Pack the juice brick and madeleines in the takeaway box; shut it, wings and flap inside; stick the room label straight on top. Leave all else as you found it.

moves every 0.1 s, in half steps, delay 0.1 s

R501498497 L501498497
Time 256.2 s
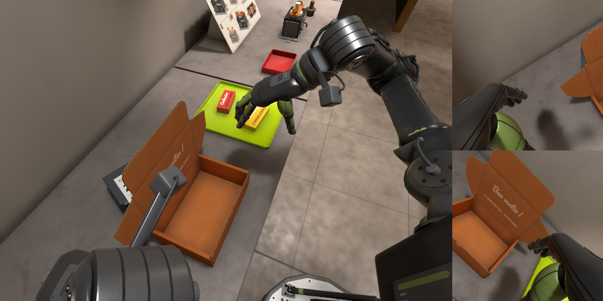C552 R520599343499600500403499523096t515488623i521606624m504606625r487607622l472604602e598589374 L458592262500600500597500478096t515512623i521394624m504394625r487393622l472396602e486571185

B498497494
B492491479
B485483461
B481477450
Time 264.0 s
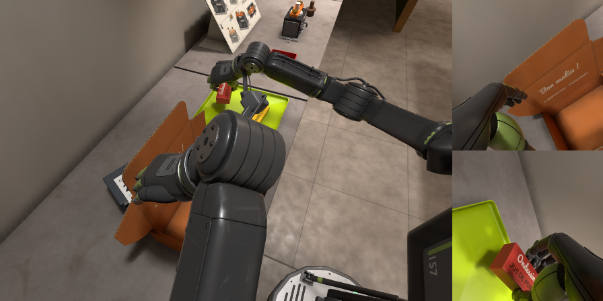C552 R496635424507587550401500514042t516516624i521573626m504574625r488569622l472569610e586611374 L479592296500600500591500459096t515512623i521394624m504394625r487393622l472396602e491571214

R501494491500498500500 L503498497501500497500
R503492467500490500500 L502498493510496486500
R507488440500480500500 L501500491521490469500
R510484414500470500500 L501502489534482450500
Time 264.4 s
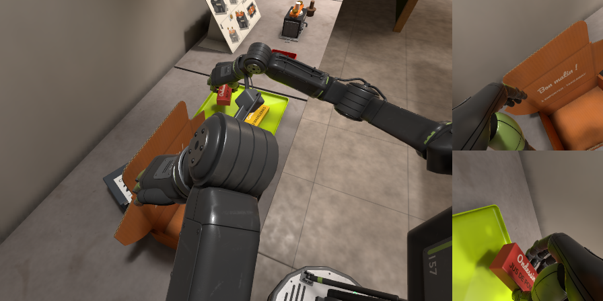C552 R496634418503586550400500507042t516516624i521573626m504573625r487568622l472569610e589612375 L479592296511599508592492462096t515512623i521394624m504394625r487393622l472396602e490574212

R512482399500464500500 L500502487541476435500
R513482392499460498500 L498502488543472428500
R513482390497460499500e528498507 L497502492543472428500
R511482392498460501500 L496502495542472426500
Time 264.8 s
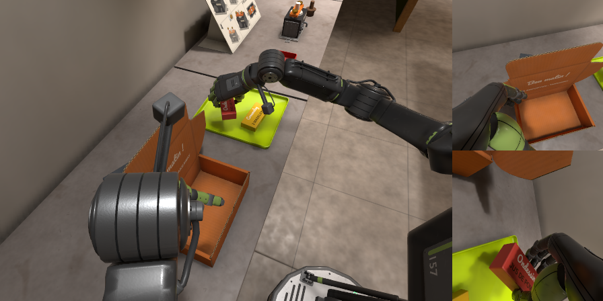C552 R498630395489586549402500478042t516516624i521573626m504573625r487568622l472569610e597613376 L480592295552574543585456472096t515512623i521394624m504394625r487393622l472396602e488587204

R511484392498460501500 L494502496540472425500
R511484390497460499500 L493500498538474426500
R509482391499460498500 L494500500538474426500
R503484393499460498500 L490500501535474422500
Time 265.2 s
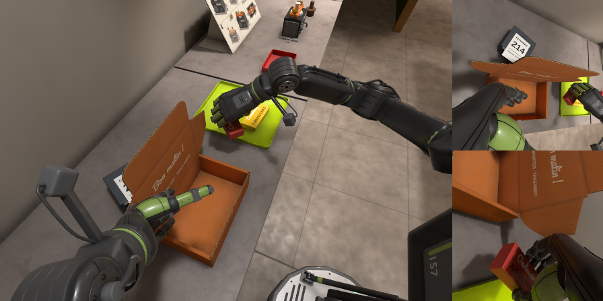C552 R500628372475586544413500450042t516516624i521573626m504573625r487568622l472569610e600614377 L479590297568521570556423468096t515512623i521394624m504394625r487393622l472396602e490603197

R496486391497460499500 L490498501534476421500
R489488394498458501500 L488496502532478421500
R482490394498458501500 L487496505532480421500
R473492397498460501500 L487496506532482421500
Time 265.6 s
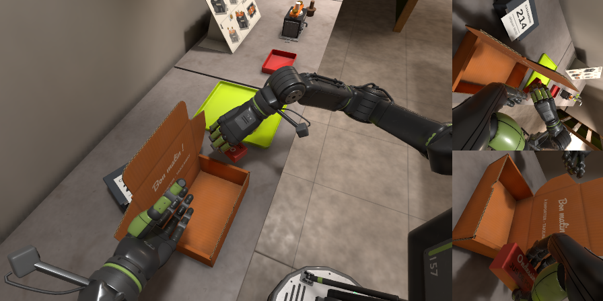C552 R497626349463586534433500426042t516516624i521573626m504573625r487568622l472569610e592615374 L476588298550464579511412453096t515512623i521394624m504394625r487393622l472396602e496619194

R464498402500462500500 L489496506532484421500
R462516409500462500500 L487494505531488419500
R465540423500468500500t499516498m500496499 L487492505531490417500
R476568455498480501500 L486492503531492417500
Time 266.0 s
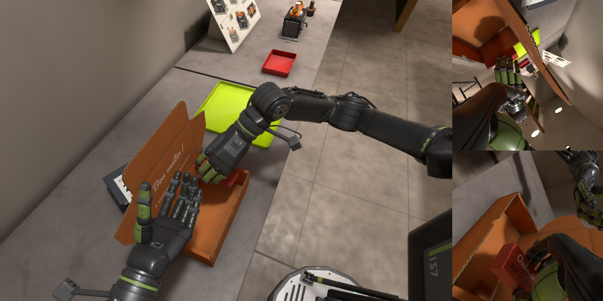C552 R488630329455587523456501410042t516516624i521573626m504573625r487569622l472569610e580619368 L470585299508428569467433434096t515512623i521394624m504394625r487393622l472396602e504634196

R488588483498492501500 L486492503533494419500
R496582499 L487490500531496419500
R498564501 L487490498531500419500
R500546500 L484490495531502419500
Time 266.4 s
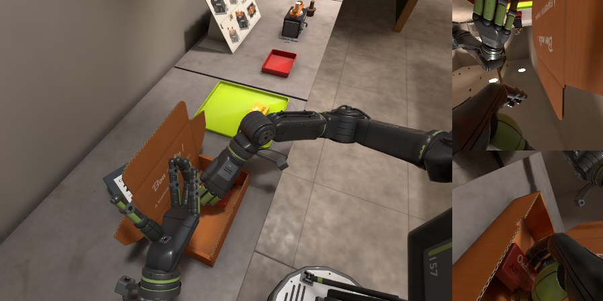C552 R485647327455587520459500409042t515516624i521573626m504574625r487569622l472569610e582626365 L465584298458425550441481422096t515512623i521394624m504394625r487393622l472396602e514645201

R502536499 L483494493531504417500
R502518499 L482494491531506417500
L483494489529508418500
L483494487529510418500
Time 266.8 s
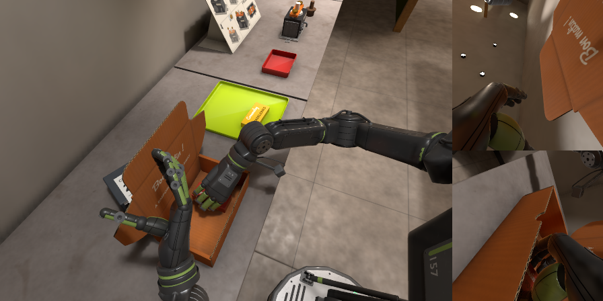C552 R485652327454587520459500409042t515516624i521573626m504574625r487569622l472569610e583628364 L459584297420455539443537427096t515512623i521394624m504394625r487393622l472396602e519650203

L482496485529512418500
L486500484527514419500
L486502479524516418500
L488502479522518418500
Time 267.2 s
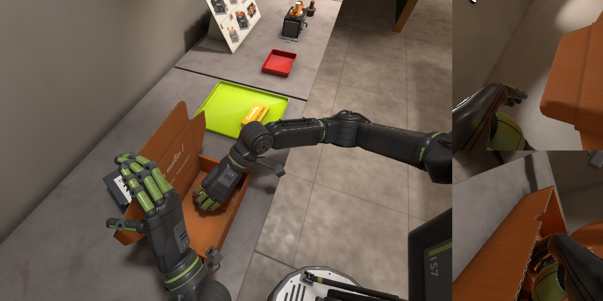C552 R485652327454587520459500409042t515516624i521573626m504574625r487569622l472569610e583628364 L454586293410502544474578444096t515512623i521394624m504394625r487393622l472396602e515647201

L492506477518520418500
L500508475516522416500
L505510471512522420500
L508510474509518435500
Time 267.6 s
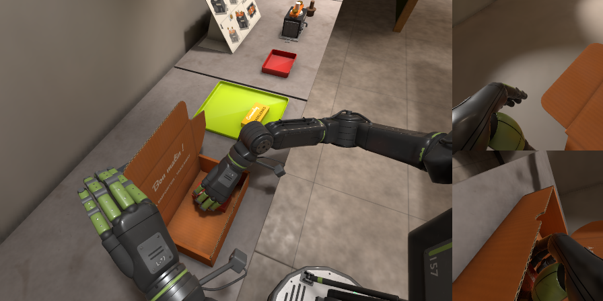C552 R485652327454587520459500409042t515516624i521573626m504574625r487569622l472569610e583628364 L455590289434546560519587455096t515512623i521394624m504394625r487393622l472396602e508639194

L509506482505514454500
L507502491502508474500
hold
hold
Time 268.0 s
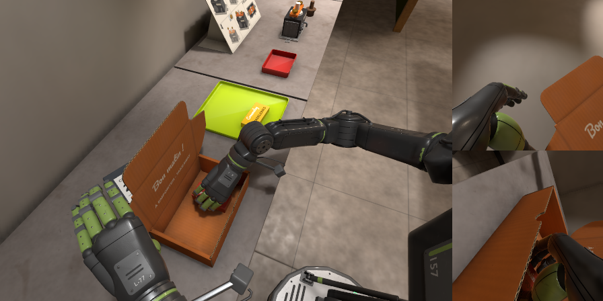C552 R485652327455587520459500409042t515516624i521573626m504574625r487569622l472569610e583628364 L456592287450557565536582455096t515512623i521394624m504394625r487393622l472396602e506635191

hold
hold
hold
L503496497
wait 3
